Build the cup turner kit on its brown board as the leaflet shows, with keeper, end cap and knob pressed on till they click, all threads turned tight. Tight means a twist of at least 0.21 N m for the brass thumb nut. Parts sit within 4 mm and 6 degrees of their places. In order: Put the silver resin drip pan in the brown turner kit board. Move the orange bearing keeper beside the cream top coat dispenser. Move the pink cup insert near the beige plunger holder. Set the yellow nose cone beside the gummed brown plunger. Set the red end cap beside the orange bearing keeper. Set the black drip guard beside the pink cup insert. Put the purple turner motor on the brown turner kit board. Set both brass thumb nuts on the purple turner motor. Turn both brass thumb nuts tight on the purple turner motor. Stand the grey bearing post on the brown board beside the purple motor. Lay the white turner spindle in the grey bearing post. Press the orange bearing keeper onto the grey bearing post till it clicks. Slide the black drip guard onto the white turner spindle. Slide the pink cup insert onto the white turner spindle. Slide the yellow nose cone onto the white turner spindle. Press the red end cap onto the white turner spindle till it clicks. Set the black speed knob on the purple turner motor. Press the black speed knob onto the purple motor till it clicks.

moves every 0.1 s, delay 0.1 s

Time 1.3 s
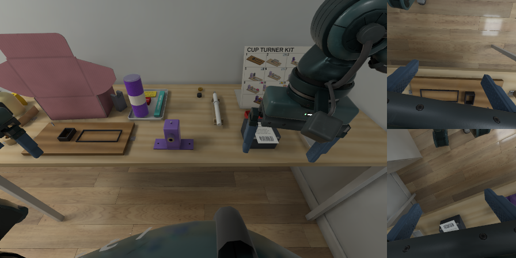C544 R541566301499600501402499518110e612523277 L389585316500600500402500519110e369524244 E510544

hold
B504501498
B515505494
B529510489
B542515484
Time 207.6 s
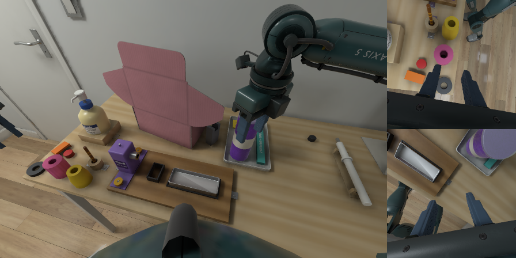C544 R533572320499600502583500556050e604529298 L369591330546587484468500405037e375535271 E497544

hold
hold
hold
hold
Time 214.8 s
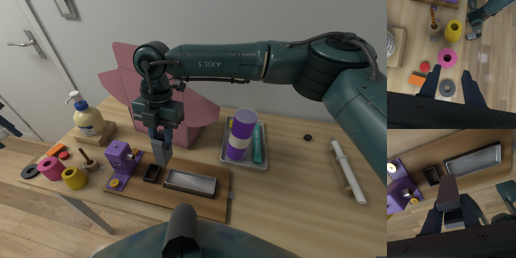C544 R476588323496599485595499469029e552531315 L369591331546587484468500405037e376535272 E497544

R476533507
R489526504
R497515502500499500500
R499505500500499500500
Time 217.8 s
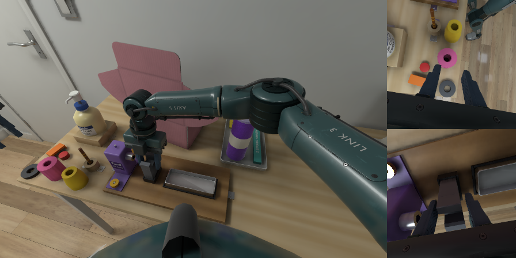C544 R465615326496599485597501476046e538547313 L369591331546587484468500405037e376535272 E497544

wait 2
R501485501
R503471501
R512465498
R523468491
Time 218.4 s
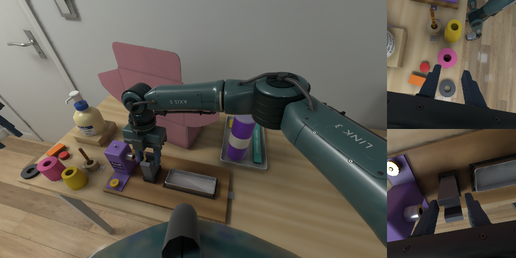C544 R465609326496599485597501476046e539543313 L369591331546587484468500405037e376535272 E497544

R540477484501500500500
R552486477501500500497
R559490474501501499500
R559491473
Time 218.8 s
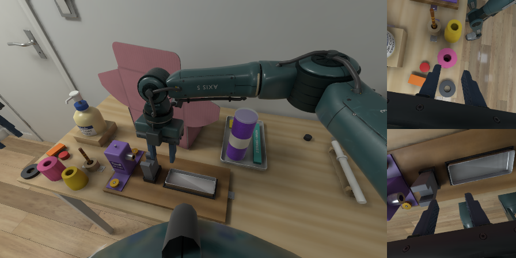C544 R481598320495599487597502477046e558536315 L369591331547587484468500405037e376535272 E497544

R559491473500500499500
R559491474500500499500
R560491474501500499500
R560492477
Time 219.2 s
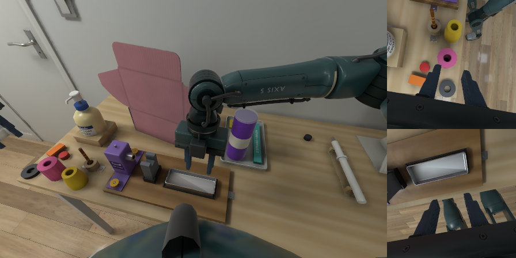C544 R506594309496599489597502476043e584532310 L369591330547587484468500405037e376535272 E497544

R562495485500500499500
R563498494501500499500
R563502505
R561505515501500499500
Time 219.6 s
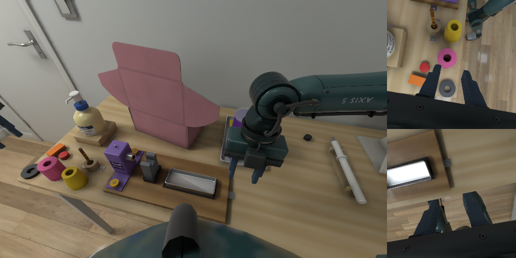C544 R533592302496600491597502475043e609532295 L369591330547587484468500405037e376535272 E497544

R559509524
R558511530501500498500
R557511533
R556511534501500499500e513503476
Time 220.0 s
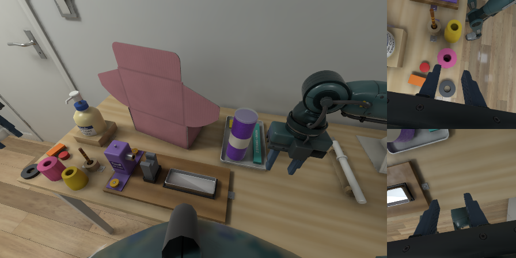C544 R562595313497600493597501475043e626537274 L369591331546587484468500405037e376535272 E497544

R555511533502501499500e508501483
R555511534
R555511534502500499500
R555511533
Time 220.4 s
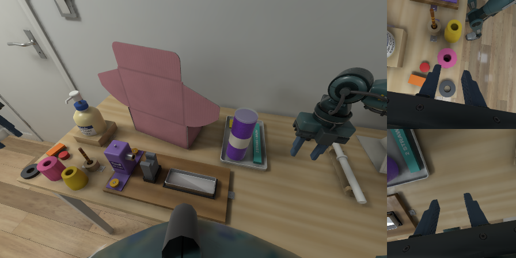C544 R583599326498600494597501474043e629537269 L369591331546587484468500405037e376535272 E497544

R556511534502500499500
R555510534
R555510534502500499500
R555511534502500499500
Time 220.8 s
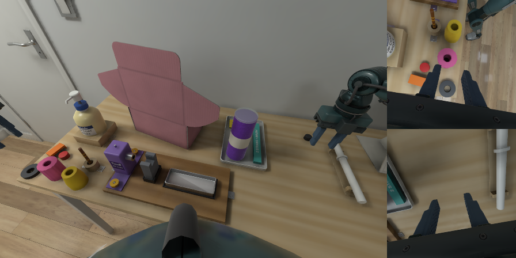C544 R607604340498600496597501475043e628539270 L369591331546587484468500405037e376535272 E497544

R553511533502501499500e487502525
R550510531502501499500
R542508527502500499500
R532508520502500499500
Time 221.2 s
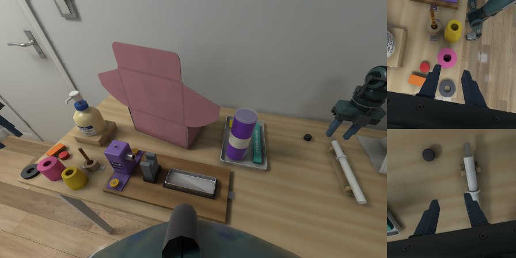C544 R630608353499600498596501474043e622541281 L369591331546587484468500405037e376535272 E497544

R527507517
R521510510501500499500
R510515499
R502514493
